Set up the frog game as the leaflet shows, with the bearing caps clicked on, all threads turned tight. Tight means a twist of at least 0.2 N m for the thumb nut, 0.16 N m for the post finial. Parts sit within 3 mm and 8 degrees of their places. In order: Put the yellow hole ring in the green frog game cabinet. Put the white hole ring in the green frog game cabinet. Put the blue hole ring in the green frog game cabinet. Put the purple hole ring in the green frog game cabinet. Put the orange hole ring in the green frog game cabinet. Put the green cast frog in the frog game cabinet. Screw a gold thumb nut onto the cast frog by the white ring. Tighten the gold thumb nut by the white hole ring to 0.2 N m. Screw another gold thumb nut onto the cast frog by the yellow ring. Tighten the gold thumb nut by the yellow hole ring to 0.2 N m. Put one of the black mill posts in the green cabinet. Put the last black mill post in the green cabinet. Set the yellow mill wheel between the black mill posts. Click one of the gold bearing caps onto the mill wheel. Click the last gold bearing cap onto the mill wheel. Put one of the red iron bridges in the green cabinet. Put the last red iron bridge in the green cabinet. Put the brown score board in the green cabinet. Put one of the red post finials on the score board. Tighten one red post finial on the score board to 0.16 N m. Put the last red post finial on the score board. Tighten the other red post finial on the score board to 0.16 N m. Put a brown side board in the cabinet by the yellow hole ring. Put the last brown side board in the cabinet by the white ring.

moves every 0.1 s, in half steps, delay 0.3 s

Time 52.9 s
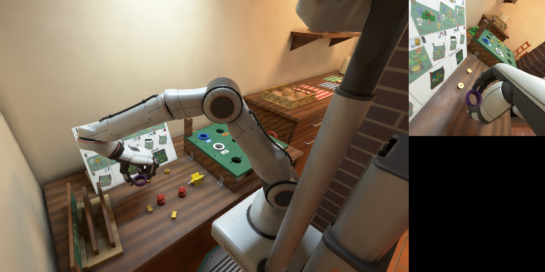C531 R442652416500600500576500565050t522530676i534601678m509600678r486560580l469559572e516549382

R577476578502496499500
R575474577502496499500
R575474577
R575474577503496497500
R577476578
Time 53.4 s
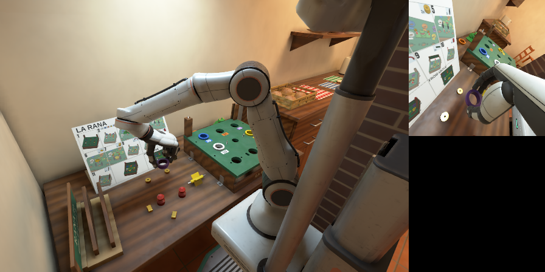C531 R463646437500600500573501568050t522530676i534601678m509600678r486560580l469559572e533539386

R577476578502496499500
R576474580502496499500
R574474579502496499500
R575474577502496499500
R575474577502496499500
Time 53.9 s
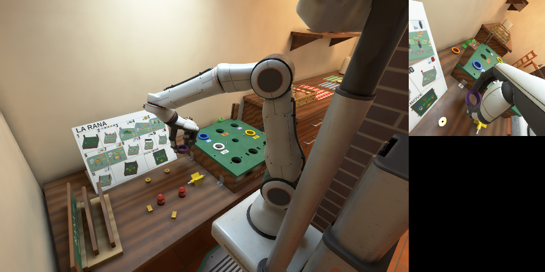C531 R483640458500600500570500571050t522530676i534601678m509600678r486560580l469559572e548534388

R575476577502496499500
R574476579502496499500
R575476577
R575474577502498499500
R574474579502496499500
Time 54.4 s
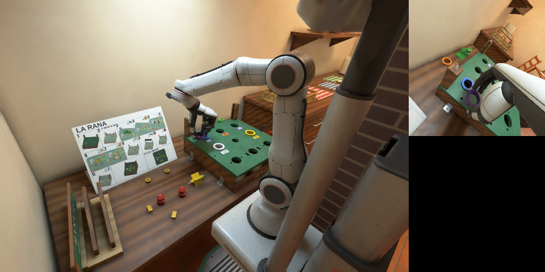C531 R503633480500600499567501574050t522530676i534601678m509600678r486560580l469559572e557532387

R574474579505496497500
R575474577504496499500
R574474579502496499500
R574474579502496499500
R574476579502496499500
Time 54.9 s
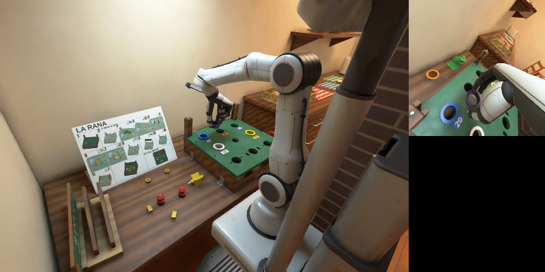C531 R524627501500600499564501577050t522530676i534601678m509600678r486560580l469559572e561532390

R574474579504496499500
R573478577504496499500
R564488565
R549506553502498499500
R531528535
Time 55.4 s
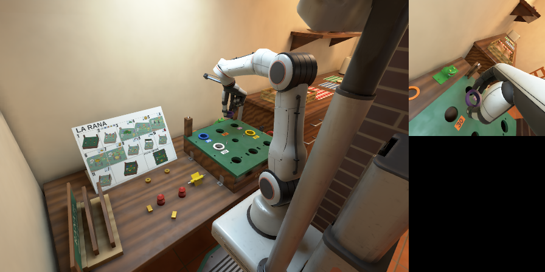C531 R544620522500600499561501579050t522530676i534601678m509600678r486560580l469559572e562533398

R514548517
R503560503
R500564500
R501562498
R501554498
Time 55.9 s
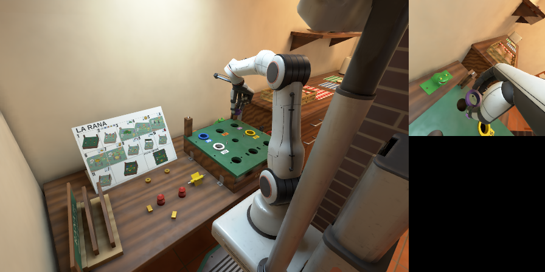C531 R555625534500600499559501581050t522530676i534601678m509600678r486560580l469559572e562536407

R500536500
R500518500
R501506498
hold
hold
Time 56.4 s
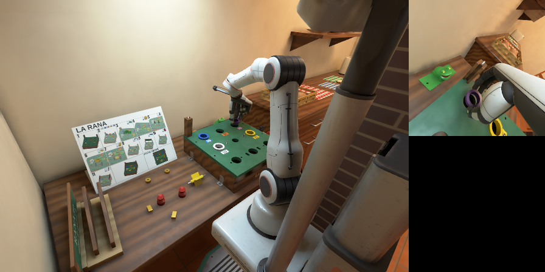C531 R555641534500600500559500581050t522530676i534601678m509600678r486560580l469559572e561538411

hold
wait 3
R501500496501500502500
R501502496
R501506496501500502500
R501510496
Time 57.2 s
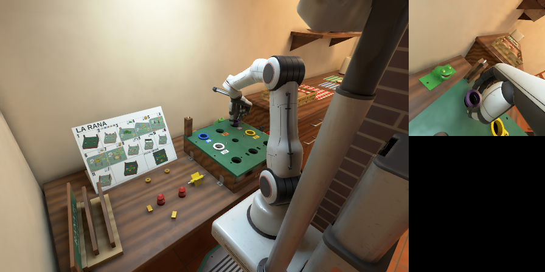C531 R555641534500600500559500581050t522530676i534601678m509600678r486560580l469559572e561538411

R501512498
R500510500
R501506498
R501502498
hold
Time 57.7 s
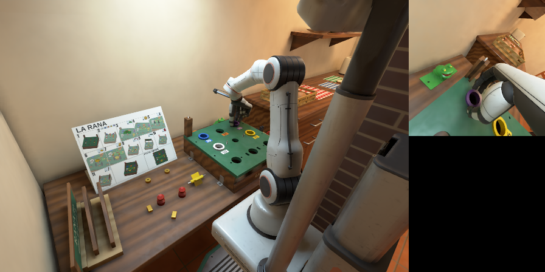C531 R555644534499600501559500581050t522530676i534601678m509600678r486560580l469559572e562538411

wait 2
Rt501513498i499493499m500494499
R501496498t499500500i500499500m500499500
Rt500499500i500501500m500501500
R501496498t500499500i500502500m500502500
R501494498t500499500i500502500m500502500
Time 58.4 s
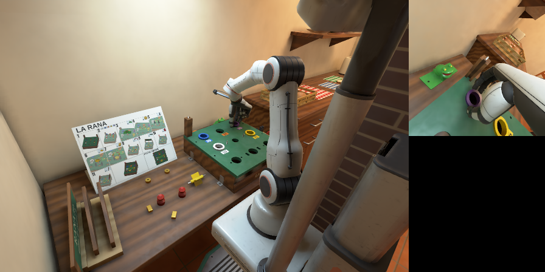C531 R555645534499600501559500581051t522529677i534601678m509601678r486560580l469559572e561538411

R501488498t500498500i500503500m500503500
R501476498t500492500i500508500m500509500r500500504l501497503
R501464498t500492500i500510500m500510500r500498505l501496505
R501450498m500508500r500496506l501497507
R501444498r500498507
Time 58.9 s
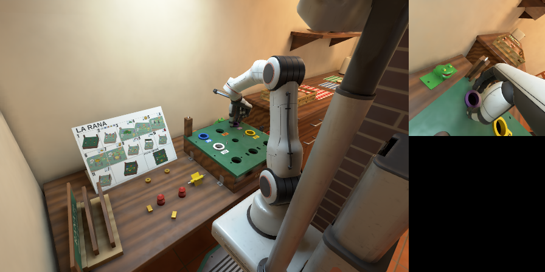C531 R555644534499600501559500581056t521527677i534604678m509604678r486560580l469559572e562538411

R501440498
R501440498r500500506l500500502
R501440498r500500503l500500502
R498442499r500500503l500500502
R487450502500498500500r500500502l501500503
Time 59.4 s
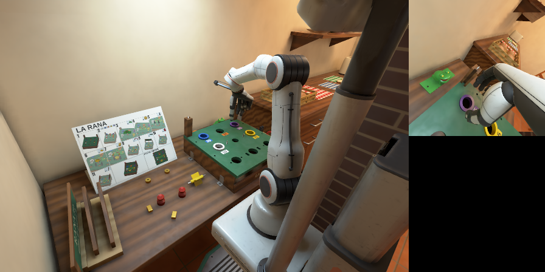C531 R555631534499600501559500581074t521519677i534614678m509614678r486557589l470556580e563536407

R470458503500496500500
R443480508498492499500l501500502
R423506514498488499500
R414534515500488500500
R416552514500490500500
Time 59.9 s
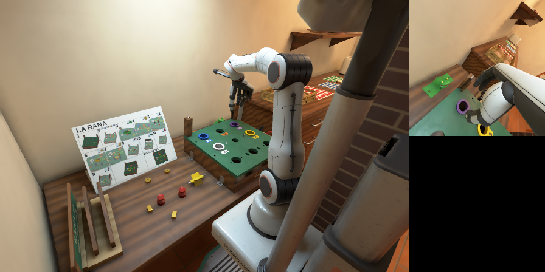C531 R551616535499600501558500582074t521519677i534614678m509614678r486557594l470555584e561536405

R417566512500490500500
R421572513500490500500
R423572512502490501500
R423574512501490502500
R423576512501490502500
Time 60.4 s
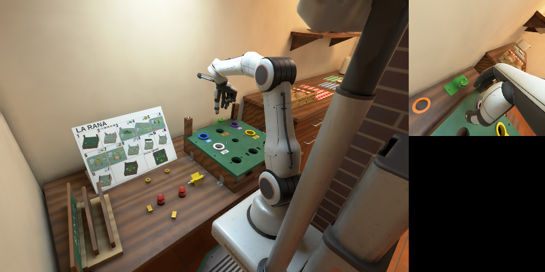C531 R530626539500600500550500587074t521518677i534614678m509614678r486557594l470555584e555540413

R425574513502490501500
R429574512502490501500
R436572512502490501500
R452562506
R470548503501496502500
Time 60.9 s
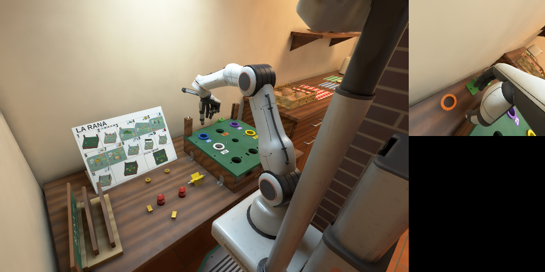C531 R508647543501600499541500591074t521518677i534614678m509614678r486557594l470555584e544549424

R487530502
R498512501
hold
R502500499
hold
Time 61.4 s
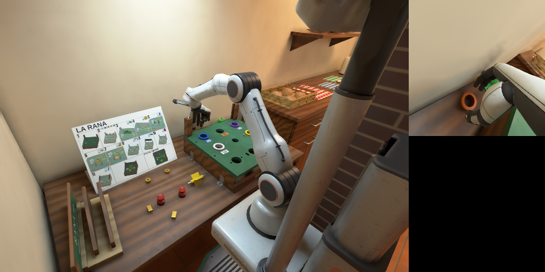C531 R497663545501600499536500593074t521518677i534614678m509614678r486557594l470555584e537556431

hold
R502502499
R502506499
R501518498
R500528500
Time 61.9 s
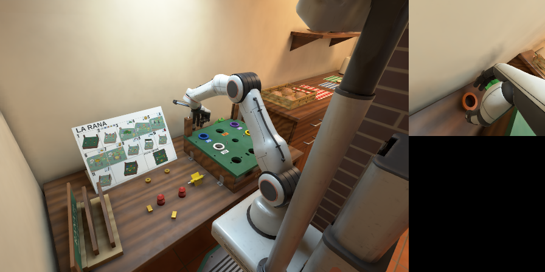C531 R497663545500600500536500593074t521518677i534614678m509614678r486557594l470555584e537556431

R501528498
R502518499
R501510498
R501504498
R501500498
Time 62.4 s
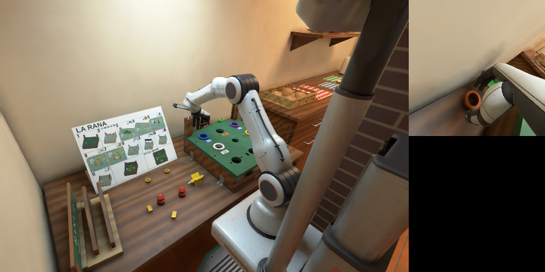C531 R497669545500600500536500593074t521518677i534614678m509614678r486557594l470555584e537558432

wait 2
Rt500505500i500495500m500495500
hold
Rt500505500i500495500m500495500
Rt500504500i500495500m500495500
Rt500504500i500494500m500495500
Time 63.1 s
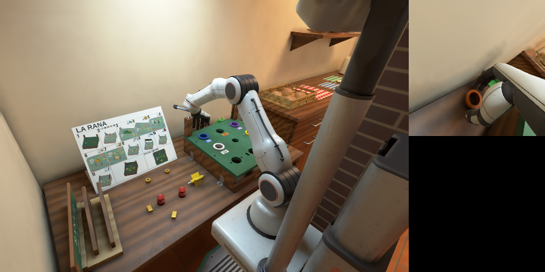C531 R497670545500600500536500593073t521519677i534613678m509613678r486557594l470555584e536559433

Rt500504500i500494500m500495500
Rt500504500i500494500m500495500
Rt500504500i500494500m500495500
Rt500499500i500499500m500495500
Rt500505499i499497499m500498499
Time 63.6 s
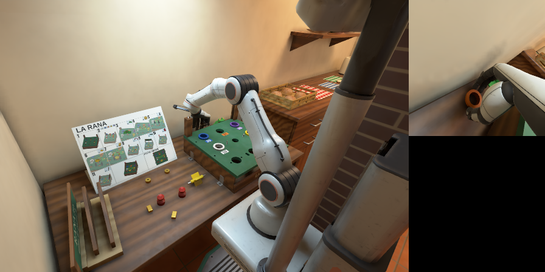C531 R497670545500600500536500593056t521526677i534604678m509604678r486557594l470555584e536559433

Rt501516497i499493498m500495498r500501496l500501497
Rt502526495i499489498m500491497r500500496l501500496
Rt502527494i499488497m500489496r500500496l501501496
Ri498486497m500488496r500500496l501501496
Rr500500496
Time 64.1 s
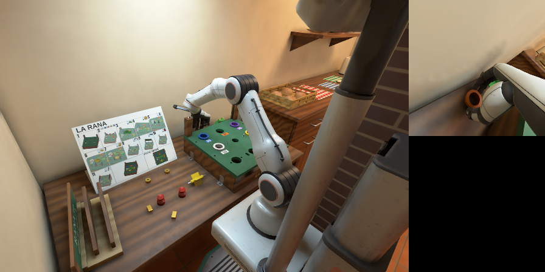C531 R497670545500600500536500593052t521527677i534601678m509601678r486557593l470556584e536559433

Rr500500496l500501497
Rr500501496l500501497
hold
R502492499r499501496l500501497
R502480499
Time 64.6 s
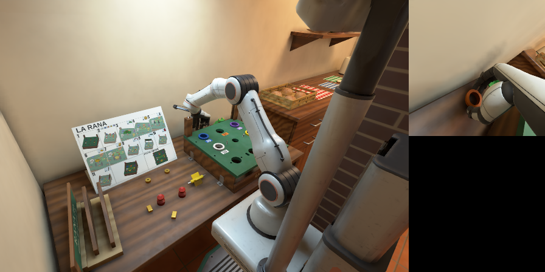C531 R497670545500600500536500593050t521529676i534601678m509600678r486557586l470557578e536559433

R503464497r499501497l500501497
R511446491
R523430480r500502498
R534418471
R541414462
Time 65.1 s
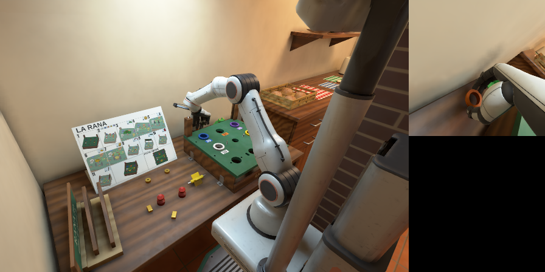C531 R497667545500600500536500593050t521529676i534601678m509600678r486558581l469559573e537557431

R549422456
R557432451
R566450443
R572468436
R575482433
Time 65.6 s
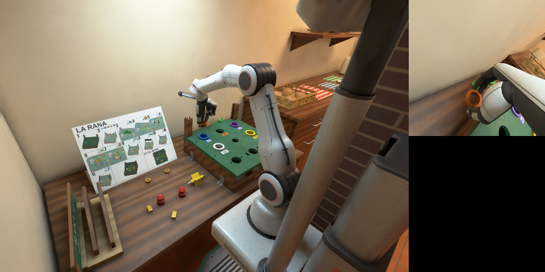C531 R506646536500600501536499593050t521529676i534601678m509600678r486560580l469559572e546545419

R574492435500500500500
R561504445
R543512463498500499500
R523516480
R509512492
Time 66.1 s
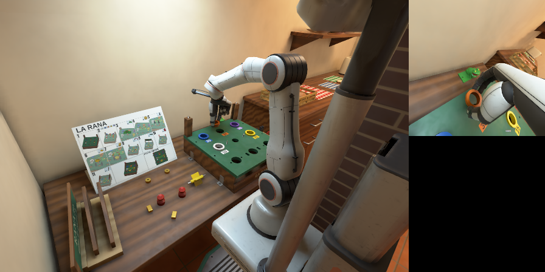C531 R525638520499600501536499593050t521529676i534601678m509600678r486560580l469559572e559534399

R503506497
R501502498
hold
hold
hold
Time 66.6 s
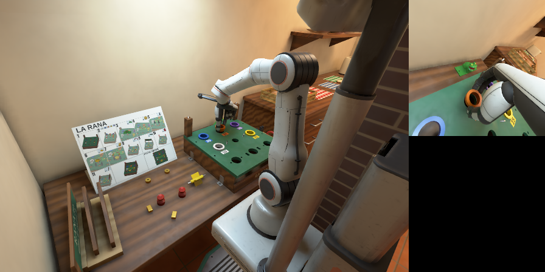C531 R531641514499600501536500593050t521529676i534601678m509600678r486560580l469559572e561533395

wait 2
R502500501
R502502501
R502506499
R501510498
R501514498
R500512500
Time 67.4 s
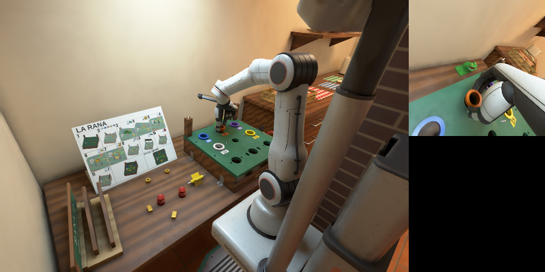C531 R531642514500600501536500593050t521529676i534601678m509600678r486560580l469559572e561533395

R500508500
hold
R502500499
hold
hold
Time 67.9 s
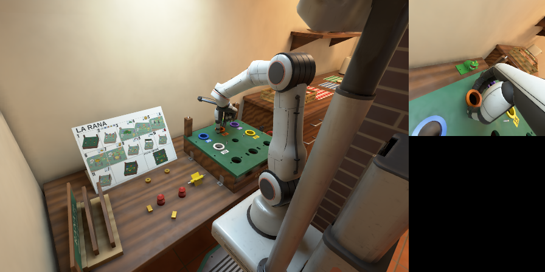C531 R531645514500600500536500593050t521529676i534601678m509600678r486560580l469559572e561533397

hold
R501498498t501513498i499493499m500494499
R501496498t499500500i500499500m500499500
Rt500499500i500501500m500501500
R500496500t500499500i500502500m500502500
R500494500t500499500i500502500m500502500
R502490501t500498500i500503500m500503500
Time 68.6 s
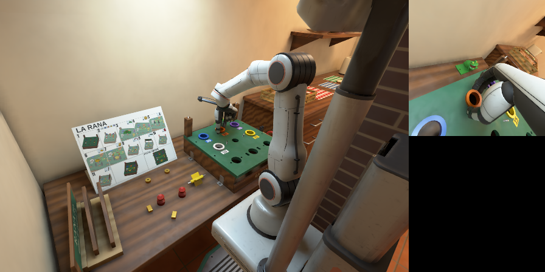C531 R531645514500600501536500593052t521527677i534601678m509601678r486560580l469559572e561533397

R502480507t500492500i500509500m500509500r500500504l501498504
R502470520t500489500i500512500m500513500r500498505l500498505
R503464545500502500500t500492500m500510500r500496507l501498508
R504462568r500498508l501498506
R503464585500502500500i500502500l500500504
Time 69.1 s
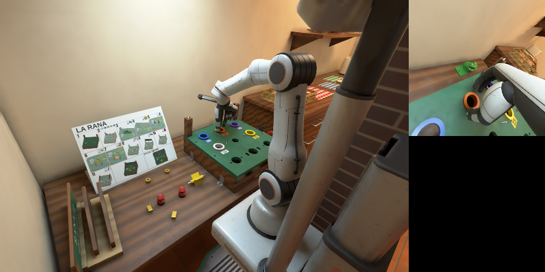C531 R531642516500600501536500593065t521522677i534609678m509609678r486560582l469558574e561533396

R505466592500502500500r500501505l500500502
R506466598500502500500r500500503l500500503
R506470598r500500503
R506480598502502499500
R506496596502504499500
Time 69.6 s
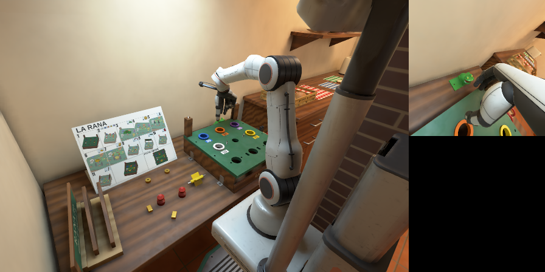C531 R532632537499600499538501593078t521516677i534616678m509616678r486557592l469556582e558537409

R505516592
R506536583504502501500
R506556569
R503568553504502499500
R500566534
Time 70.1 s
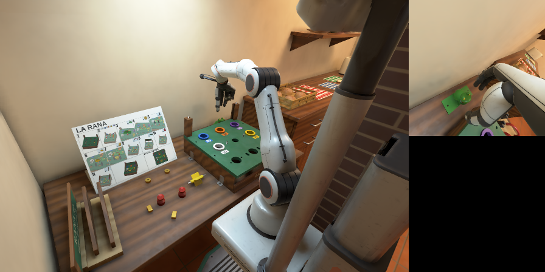C531 R534632564500600498540502592079t521516677i534616678m509616678r486557594l469556584e554551432

R500552519
R502530507
R500512500
hold
hold
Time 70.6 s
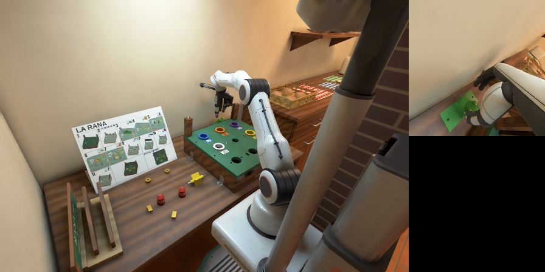C531 R535648575500600499541501591079t521516677i534616678m509616678r486557594l469556584e552565444

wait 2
R501498498
R501502498
R501504498
R501514498
R501526498
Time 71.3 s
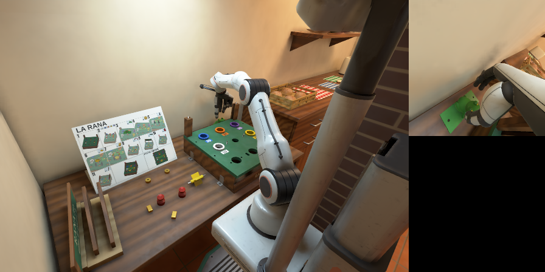C531 R535649575500600500541500591079t521516677i534616678m509616678r486557594l469556584e552565444

R501538498
R501540498
R501540496
R499540496
R499536498
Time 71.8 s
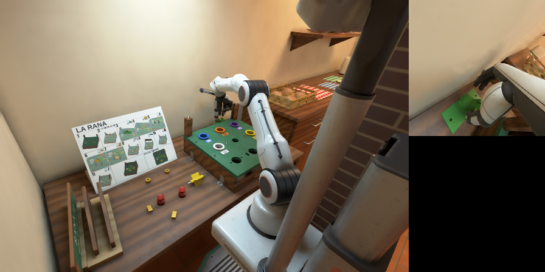C531 R535656575500600499541500591079t521516677i534616678m509616678r486557594l469556584e551566446

R501528498
R501514498
R501506498
R501502498
hold
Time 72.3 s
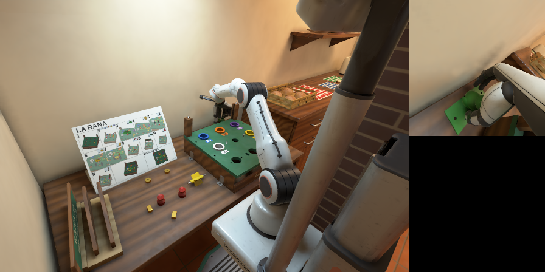C531 R535666575500600500541500591079t521516677i534616678m509616678r486557594l469556584e551569447

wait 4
R499496498
hold
hold
hold
Rt500505500i500495500m500495500
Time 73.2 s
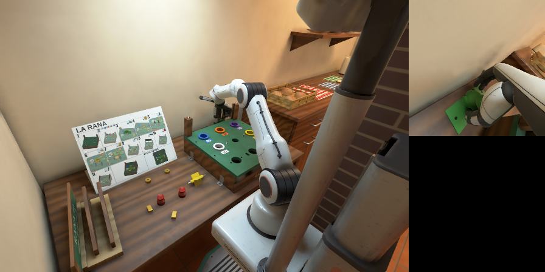C531 R534667575500600500541500591079t521516677i534616678m509616678r486557594l469556584e551569448

hold
Rt500505500i500495500m500495500
Rt500504500i500495500m500495500
Rt500504500i500494500m500494500
Rt500504500i500499500m500495500
Rt500504500m500494500
Rt500499500m500495500
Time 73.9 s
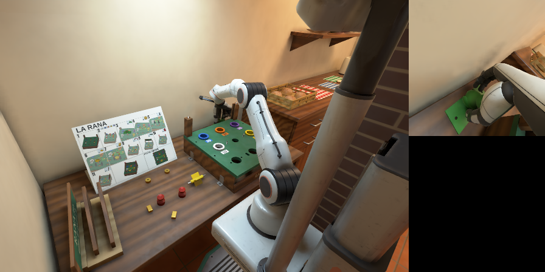C531 R534667575500600500541500591067t521522677i534611678m509610678r486557594l469556584e551569448

Rm500494500
Rm500494500
Rm500494500
Rt500506500i499496500m500497499
Rt501519498i499490499m499493497r500501496l501500498
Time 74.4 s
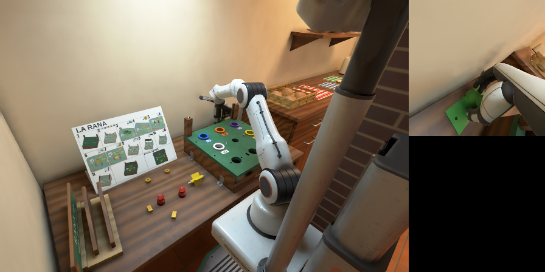C531 R534667575500600500541500591061t521523677i534610678m509601678r486557594l469556584e551569448

Rt502531494i499485497m499488495r500500496l501501496
Rt502533492i499485497m499486494r500500496
Rt503534492i498482497m500483494r500500496l501501496
Rr500500496l501501497
Rr500500496l501501497
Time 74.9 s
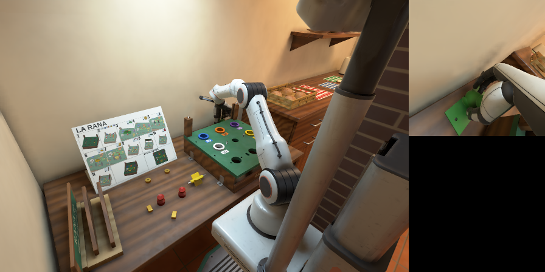C531 R534667575500600500541500591054t521526677i534607678m509597678r486557590l470557581e551569448

Rr500501496l500501497
R501496498
R501492498r499501496l500501497
R501478498
R499456496r499501497l500501497
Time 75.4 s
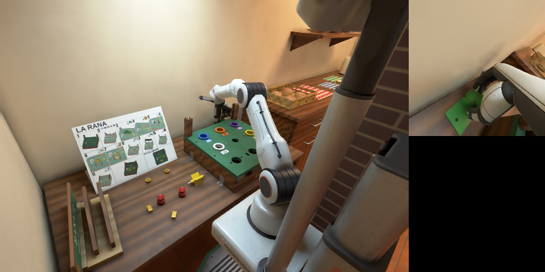C531 R534667575500600500541500591054t521527677i534606678m509597678r486558585l470558577e551569448

R501428490
R503406484r500502498
R504394480
R505392478498502499500
R504392474
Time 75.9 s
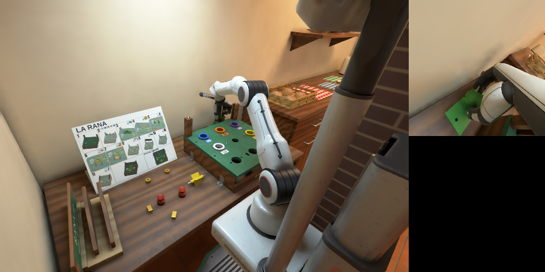C531 R535659574500600500541500591054t521527677i534606678m509597678r486559581l469559573e551566445

R504390472
R505390470
R506392468
R507400462
R508410452500502500500
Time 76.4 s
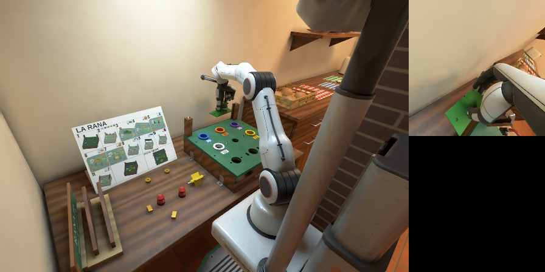C531 R536631568500600500542500591054t521527677i534606678m509597678r486560580l469560572e553555436

R512430435
R516456415498502499500
R519482403
R521500398498502501500
R521518396
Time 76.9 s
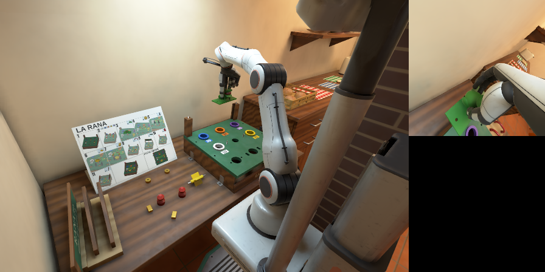C531 R538606556500600501543499590054t521527677i534606678m509597678r486560580l469560572e556545424

R520532400498502499500
R517542403496504499500
R517546403
R519546403496502499500
R519546403t505533492m499484495r499501499
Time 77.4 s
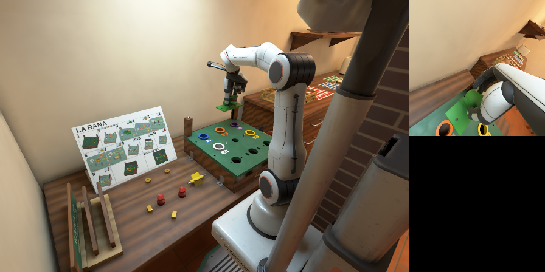C531 R543608529499600502544499590054t521527677i534606678m509597678r486560580l469560572e563533398

R520548408498502501500
R518548415498502501500
R513546429496502499500
R508542452496502499500
R506530475
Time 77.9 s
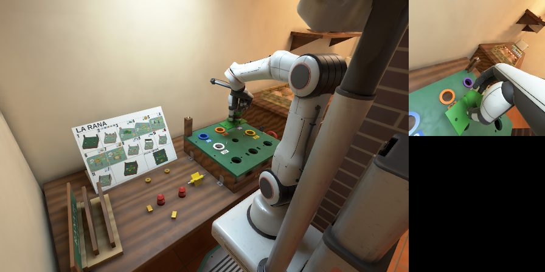C531 R548622503499600501546499589054t522527677i534606678m509597678r485561579l469560572e569530376

R503516490
R501504498
hold
R500498500
hold
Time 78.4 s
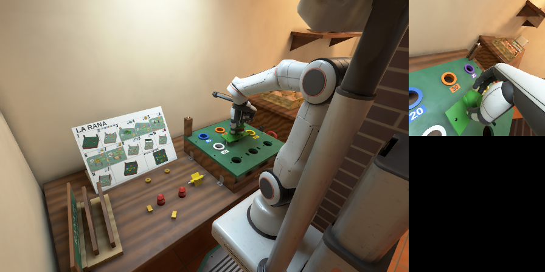C531 R550632491499600500547500588053t522527677i534606678m509597678r485561579l469560572e572531369

hold
Rt502533492
hold
R502498501
hold
hold
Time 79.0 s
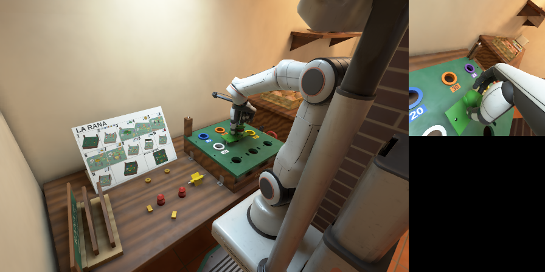C531 R550632491499600500547501588053t522527677i534606678m509597678r485561579l469560572e572531369

hold
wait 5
R500498500499502498500
R500498500499502496500
R499500502
R500502500499502498500
